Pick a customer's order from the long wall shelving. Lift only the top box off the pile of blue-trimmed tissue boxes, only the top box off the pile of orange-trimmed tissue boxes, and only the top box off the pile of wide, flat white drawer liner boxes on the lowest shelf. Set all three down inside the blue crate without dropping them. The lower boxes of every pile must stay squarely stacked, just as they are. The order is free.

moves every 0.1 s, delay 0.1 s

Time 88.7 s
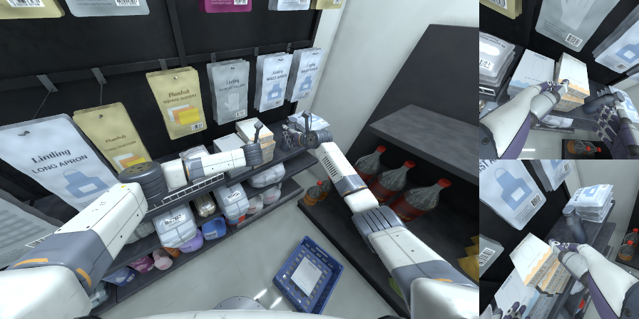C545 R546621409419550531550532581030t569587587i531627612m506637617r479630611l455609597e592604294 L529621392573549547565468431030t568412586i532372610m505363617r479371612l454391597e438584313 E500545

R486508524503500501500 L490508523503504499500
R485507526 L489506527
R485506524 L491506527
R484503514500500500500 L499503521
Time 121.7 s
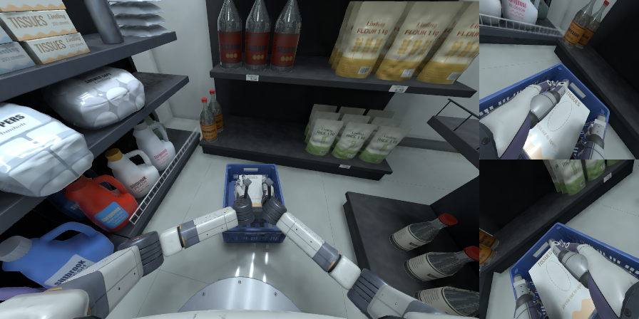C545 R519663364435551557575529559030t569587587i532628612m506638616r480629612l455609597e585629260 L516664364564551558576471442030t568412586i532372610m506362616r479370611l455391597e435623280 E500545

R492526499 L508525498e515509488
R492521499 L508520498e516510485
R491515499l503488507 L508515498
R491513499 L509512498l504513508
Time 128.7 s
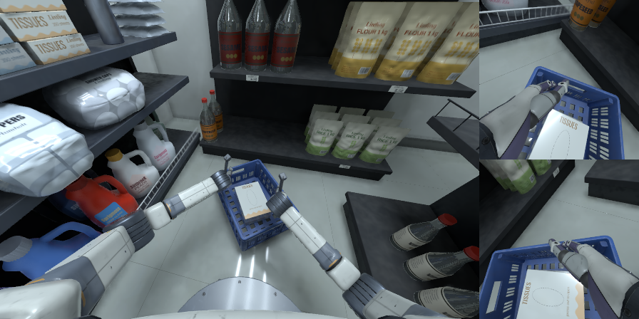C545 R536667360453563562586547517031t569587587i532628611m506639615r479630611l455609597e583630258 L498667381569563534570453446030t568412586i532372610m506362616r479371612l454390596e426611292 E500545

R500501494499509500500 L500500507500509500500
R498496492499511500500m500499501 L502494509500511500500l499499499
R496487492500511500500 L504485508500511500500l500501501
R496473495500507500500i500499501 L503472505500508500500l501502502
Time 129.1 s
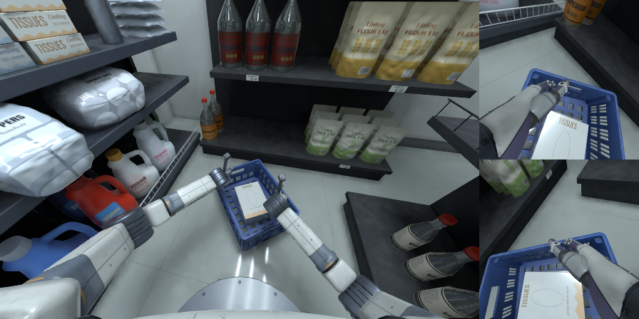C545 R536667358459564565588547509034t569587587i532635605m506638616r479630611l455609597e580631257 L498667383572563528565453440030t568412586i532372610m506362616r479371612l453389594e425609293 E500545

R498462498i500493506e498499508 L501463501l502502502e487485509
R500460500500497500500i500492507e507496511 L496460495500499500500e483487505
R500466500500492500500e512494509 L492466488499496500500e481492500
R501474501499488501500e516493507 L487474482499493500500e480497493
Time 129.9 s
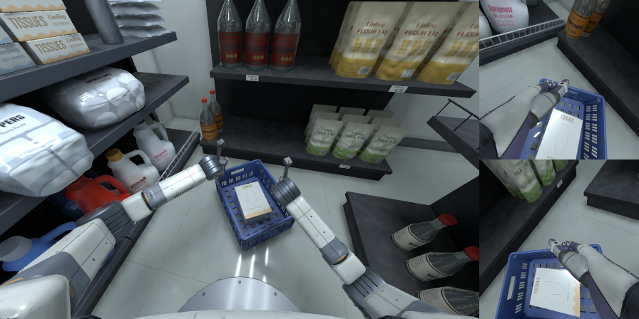C545 R535644357449564558585548521031t569587587i531629610m506638617r479630611l455609597e585628262 L492644375571564529567452444030t568412586i532372610m506362616r479371612l455391596e412603293 E500545

R499481504499483500500 L487481473499491500500
R498481504499483501500 L488482473498491500500e486498493
R497480505498483501500 L489482473498491500500
R496481505498483500500e514486517 L490481473498492500500
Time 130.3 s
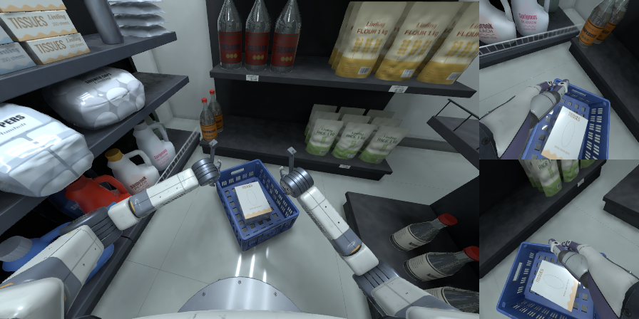C545 R534636358437565543578549540031t569587587i531629610m506638617r479630611l455609597e591624266 L487636364566565537574451454030t568412586i532372610m506362616r479371612l455391596e406604289 E500545

R495482506498483500500 L492482473498492500500
R495484505499484500500 L493483476498492500500
R496485505499487500500 L495486480499493500500
R497490503499492500500 L497491487499496500500
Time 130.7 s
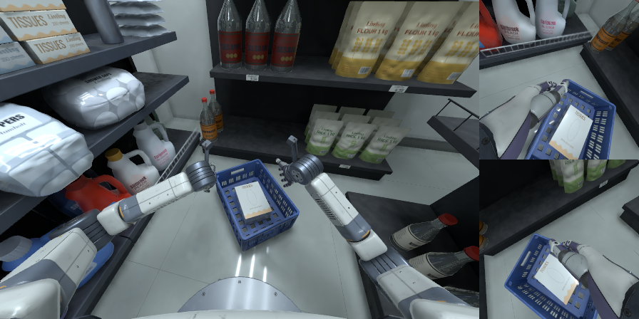C545 R532629360429566525566551555031t569587587i531629610m506638617r479630611l455609597e596619273 L483629354561566543579450464030t568412586i532372610m506362616r479371612l455391596e403604287 E500545

R499496502500496500500
hold
hold
hold
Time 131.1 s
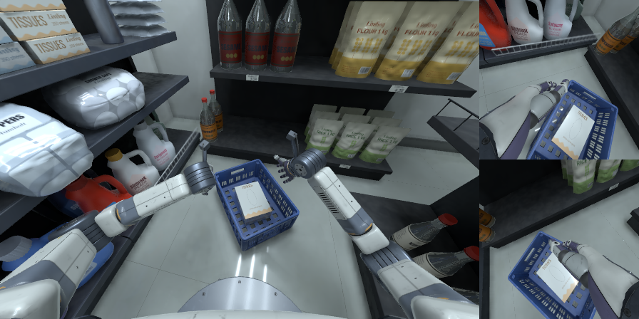C545 R531626360427566519562551560031t569587587i531629610m506638617r479630611l455609597e596617275 L482626351560566545580450468030t568412586i532372610m506362616r479371612l455391596e403604286 E500545

hold
hold
R499500500 L501500500
R499500499
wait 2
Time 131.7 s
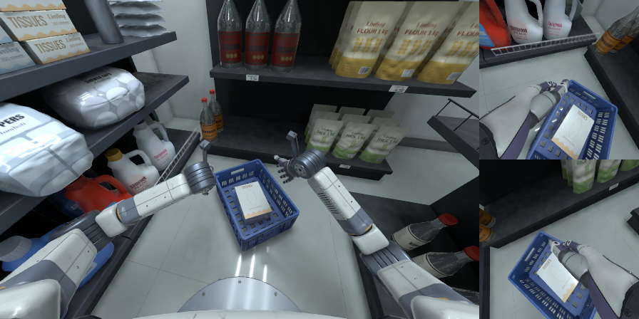C545 R531626360427566520562551560031t569587587i531629610m506638617r479630611l455609597e596617275 L483626351560566545580450467030t568412586i532372610m506362616r479371612l455391596e403604286 E500545

hold
B499501502
B493502511
B485503527
L500499500 B476505542
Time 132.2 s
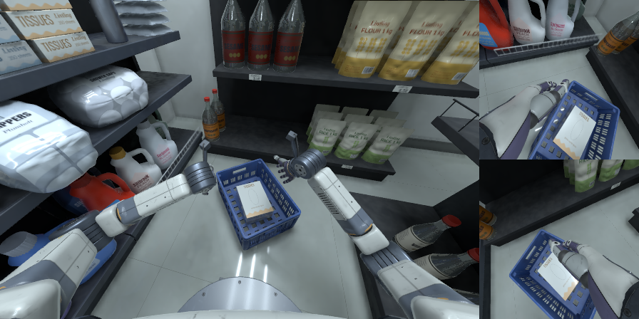C545 R531627360427566519562551560031t569587587i531629610m506638617r479630611l454609597e597617275 L483626351560566545580450467030t568412586i532372610m506362616r479371612l455391596e404604288 E500545

B468508555
B464511563
B461514569
B461516571
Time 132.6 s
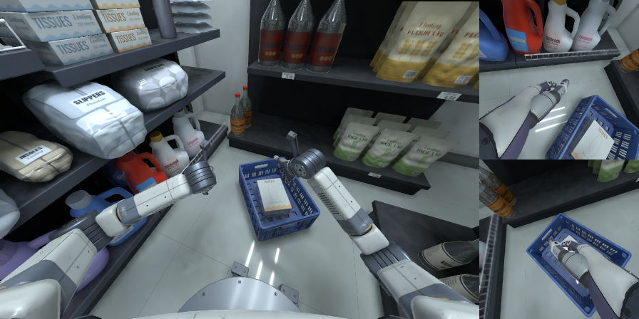C545 R531626360427566519562551560031t569587587i531629610m506638617r479630611l455609597e599617274 L483626351560566545580450467030t568412586i532372610m506362616r479371612l455391596e406604291 E500545

B463517569
B469517562
B475516551
B482512537
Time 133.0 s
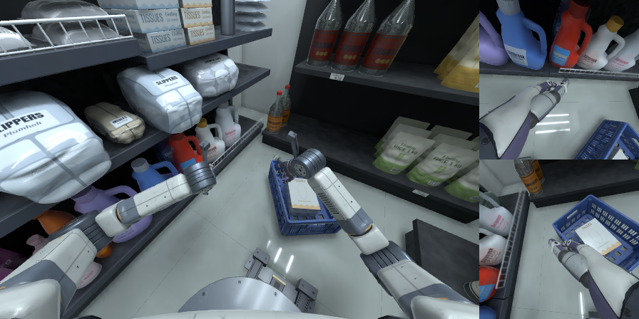C545 R531626360427566520562551560031t569587587i531629610m506638617r479630611l455609597e599617274 L483626351560566545580450467030t568412586i532372610m506362616r479371612l455391596e406604290 E500545

B490507523
B496503509
B497503500
B493506498
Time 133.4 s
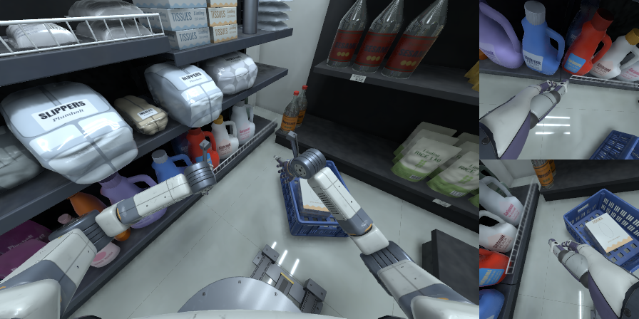C545 R531626360427566520562551560031t569587587i531629610m506638617r479630611l455609597e596617275 L483626351560566545580450467030t568412586i532372610m506362616r479371612l455391596e403604286 E500545

B486511500
B480515501
B475519501
B471524500
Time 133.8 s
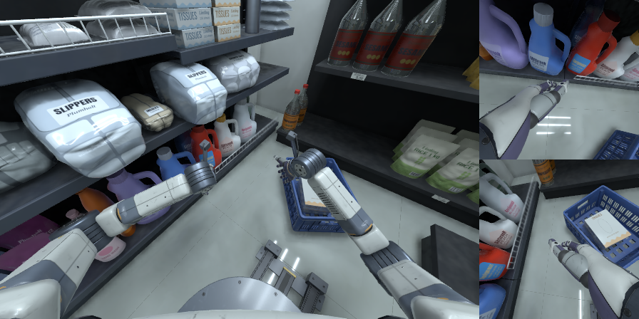C545 R531626360427566520562551560031t569587587i531629610m506638617r479630611l455609597e597617276 L483626351560566545580450467030t568412586i532372610m506362616r479371612l455391596e404604288 E500545

B467527500
B463529501
B459532501
B456535501
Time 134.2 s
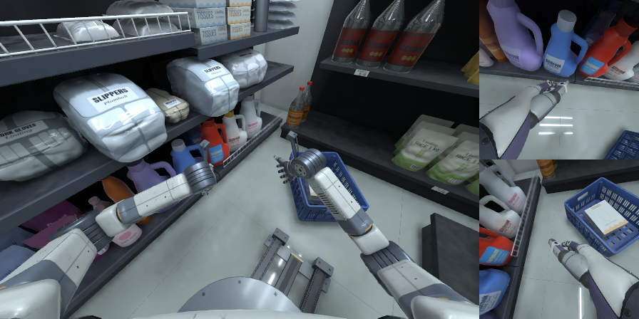C545 R531626360427566520562551560031t569587587i531629610m506638617r479630611l455609597e598617277 L483626351560566545580450467030t568412586i532372610m506362616r479371612l455391596e405604289 E500545

B452539501
B450540501
B447542501
B446543501
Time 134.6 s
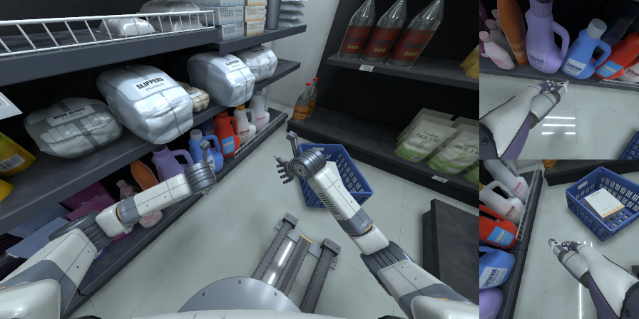C545 R531626360427566520562551560031t569587587i531629610m506638617r479630611l455609597e599617278 L483626351560566545580450467030t568412586i532372610m506362616r479371612l455391596e406604290 E500545

B445544501
B444545501
B443546501
B443546501
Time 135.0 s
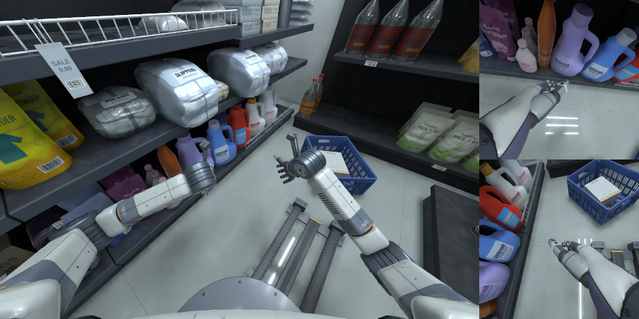C545 R531626360427566520562551560031t569587587i531629610m506638617r479630611l455609597e599617278 L483626351560566545580450467030t568412586i532372610m506362616r479371612l455391596e406604290 E500545

B444545501
B446544501
B448542501
B449541501
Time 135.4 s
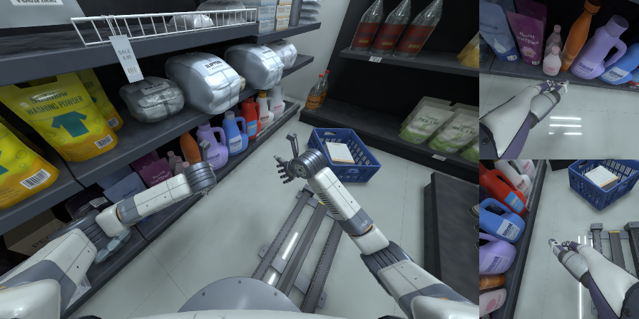C545 R531626360427566520562551560031t569587587i531629610m506638617r479630611l455609597e599617278 L483626351560566545580450467030t568412586i532372610m506362616r479371612l455391596e406604289 E500545

B452539501
B455537501
B458534500
B462531500
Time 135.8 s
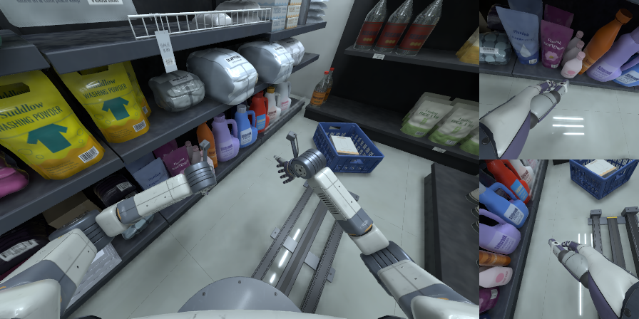C545 R531626360427566520562551560031t569587587i531629610m506638617r479630611l455609597e598617277 L483626351560566545580450467030t568412586i532372610m506362616r479371612l455391596e405604289 E500545

B465529501
B470524501
B475520500
B480517500
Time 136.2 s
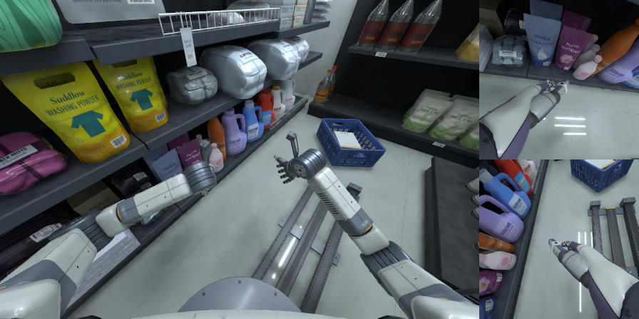C545 R531626360427566520562551560031t569587587i531629610m506638617r479630611l455609597e597617276 L483626351560566545580450467030t568412586i532372610m506362616r479371612l455391596e404604288 E500545

B484513500
B490508500
B495504500
B497502504
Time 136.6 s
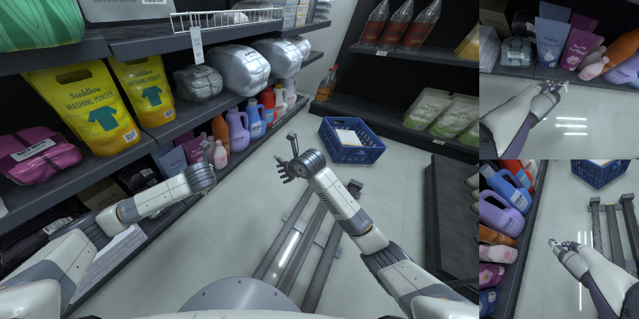C545 R531626360427566520562551560031t569587587i531629610m506638617r479630611l455609597e597617275 L483626351560566545580450467030t568412586i532372610m506362616r479371612l455391596e404604287 E500545

B496504513
B492508526
B486511539
B482515550
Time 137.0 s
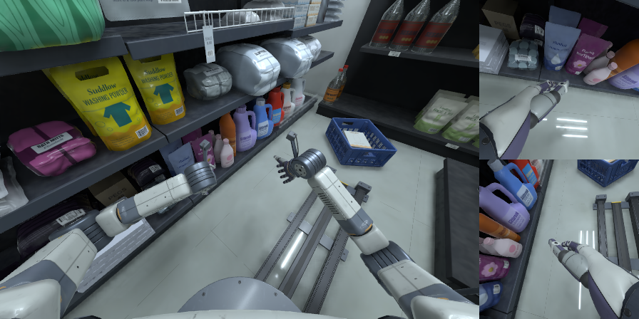C545 R531626360427566519562551560031t569587587i531629610m506638617r479630611l455609597e598617274 L483626351560566545580450467030t568412586i532372610m506362616r479371612l455391596e405604289 E500545

B480519559
B479522566
B478525572
B478528575
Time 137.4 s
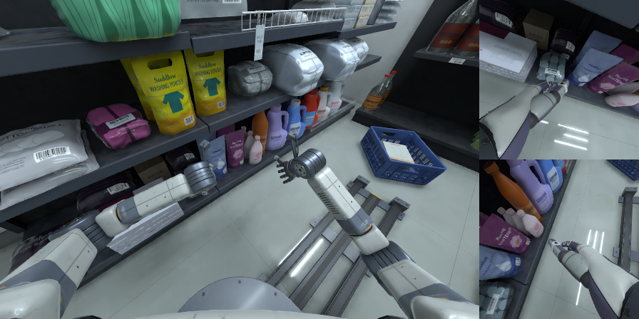C545 R531626360427566519562551560031t569587587i531629610m506638617r479630611l455609597e599617273 L483626351560566545580450467030t568412586i532372610m506362616r479371612l455391596e407604290 E500545

B480529575
B482529573
B485528569
B488526562
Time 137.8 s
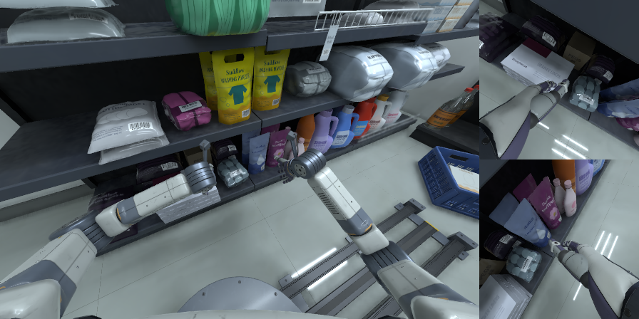C545 R531626360427566519562551560031t569587587i531629610m506638617r479630611l455609597e599617273 L483626351560566545580450467030t568412586i532372610m506362616r479371612l455391596e407604290 E500545

B490523555
B493518544
B496513532
B498508519
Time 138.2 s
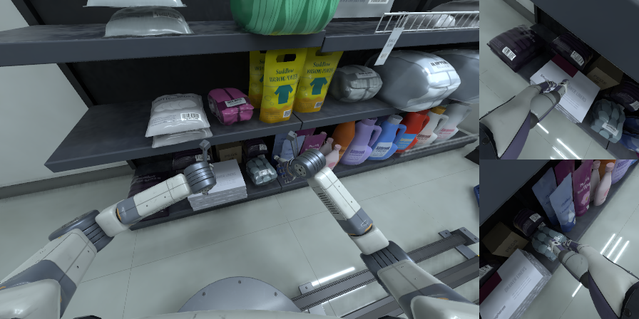C545 R531626360427566520562551560031t569587587i531629610m506638617r479630611l455609597e598617274 L483626351560566545580450467030t568412586i532372610m506362616r479371612l455391596e405604288 E500545

B499504508
hold
hold
R488505496500499500500 L488505494500499500500
